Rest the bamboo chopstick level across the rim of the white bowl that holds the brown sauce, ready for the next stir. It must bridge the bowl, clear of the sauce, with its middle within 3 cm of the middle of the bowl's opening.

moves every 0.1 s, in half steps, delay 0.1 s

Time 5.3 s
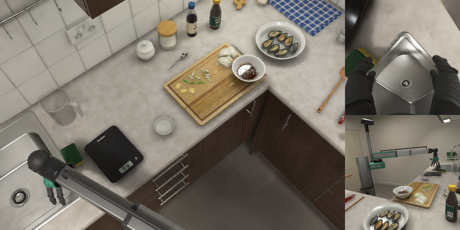C561 R377821357500600500489500401126t518426647i518574647m482574647r482426647e399760345

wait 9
R500500500500500503500t500501500i500499500m500499500r500501500
R504500502500504513500t500509500i500491500m500491500r500509500
R511496504502508526500t500512500i500488500m500488500r500512500
R519490508502514536500t500511500i500489500m500489500r500511500
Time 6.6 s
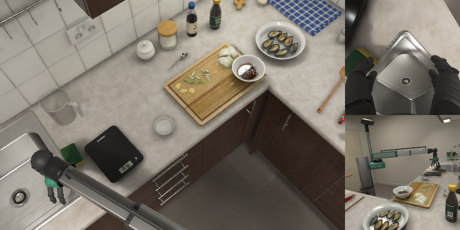C561 R377821357496600500488499401125t518429647i518571647m482571647r482429647e401760345

R527484512500520540500t500507499i500490499m500490499r500510499
R538474521495528546500t500506500i500489500m500489500r500511500
R550464527491534552500t500505500i500489500m500489500r500511500
R565458536488536547500t500506500i500488500m500488500r500512500
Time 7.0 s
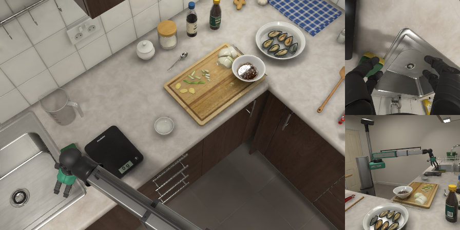C561 R384817361461592504470491405095t518443647i518554647m482554647r482446647e424760344

R575458544483538540500t500507500i500489496m500489496r500511496
R587458552479538538500t500508500i500489491m500489491r500511491
R597458560476536535500t500509500i500487485m500487485r500513485
R606458565472534533500t500509496i500489488m500489488r500511488
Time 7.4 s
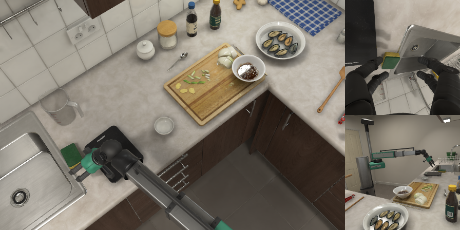C561 R401807371436576508451467420070t518452647i518538641m482538641r482462641e455760349

R612458569471532532500t500509492i500490493m500490493r500510493
R617460573469530528500t500509489i500491498m500491498r500509498
R619464576468528527500t500511488i500494499m500494499r500506499
R619468576467526522500t500510491
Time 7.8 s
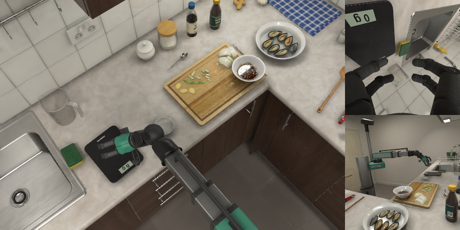C561 R423798384423563509445441440048t518463639i518527631m482527631r482473631e486760359

R621472575467526520500t500508496
R621476575465526516500t500506499i500499500m500499500r500501500
R619482576464524515500t500496503
R619488576463522510500t500503500
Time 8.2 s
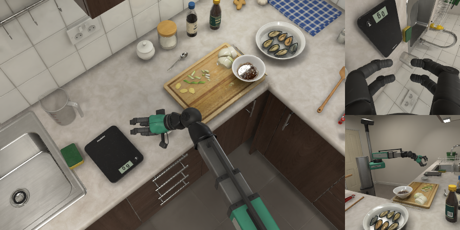C561 R454791402415551511448418474033t518475631i518523631m482523631r482477631e514760371

R619494576463522508500
R619498576462522506500
R619500576461522504500
R619500576461522504500
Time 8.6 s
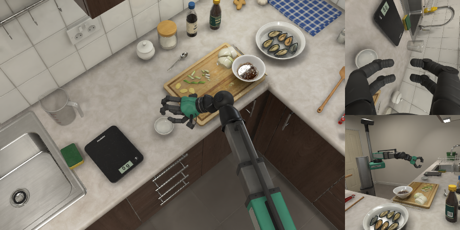C561 R478790417413548511452412504030t518477631i518523631m482523631r482477631e538760386

R619502576462522503500
R618502574462522503500
R618502574461524504500
R618502577461522504500
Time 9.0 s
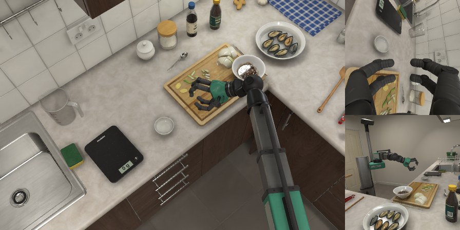C561 R509790435413548512460418542030t518477631i518523631m482523631r482477631e561760401

R618502577462522503500
R619502576462522503500
R621500575461522504500
R619500576461522504500
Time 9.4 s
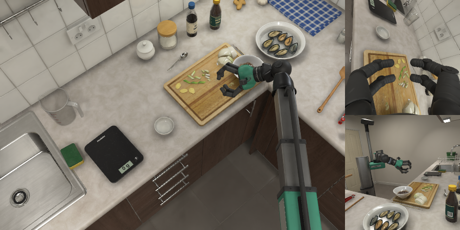C561 R536790451413548512473434570030t518477631i518523631m482523631r482477631e585760417

R619502576461522504500
R619500576462522503500
R619500576462522503500
R614500572461522504500
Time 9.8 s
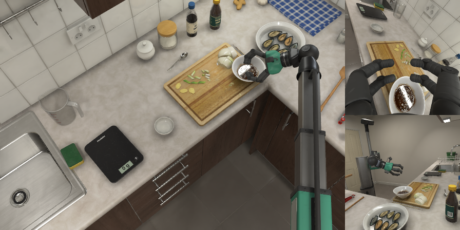C561 R563790467413548512489458590030t518477631i518523631m482523631r482477631e609760434

R605500567462522503500
R592500559465522504500
R580500550468520504500
R562500539472516503500
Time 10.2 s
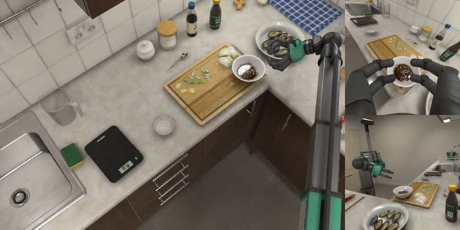C561 R584790480413548513504482598030t518477631i518523631m482523631r482477631e631760448

R544502529480512503500
R529502518487508500500
R517500510493504500500
hold
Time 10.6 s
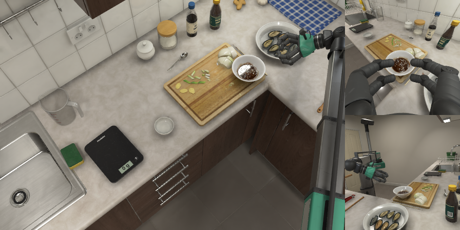C561 R596790487414549513514499599030t518477631i518523631m482523631r482477631e641760455

hold
hold
R500500500
R500502500
R500508500e500508500
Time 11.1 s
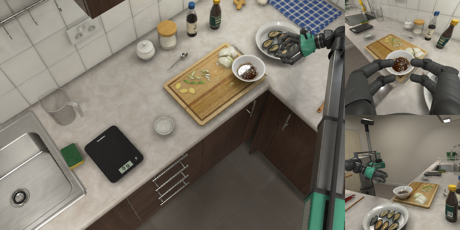C561 R596790487414548513515500599030t518477631i518523631m482523631r482477631e642760455

R500518500e500520500
R501532502e500532500
R500544500e498540501
R500554500e496544501
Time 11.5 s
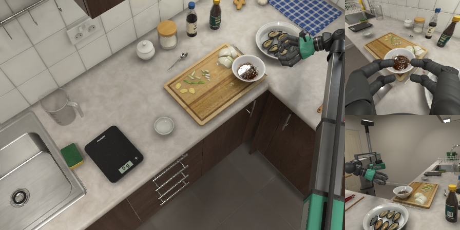C561 R596795487414549513515500599030t518477631i518523631m482523631r482477631e642764455

R500556500e496544501
R500552500e497542500
R500550500e497542500
R500548500e500542500
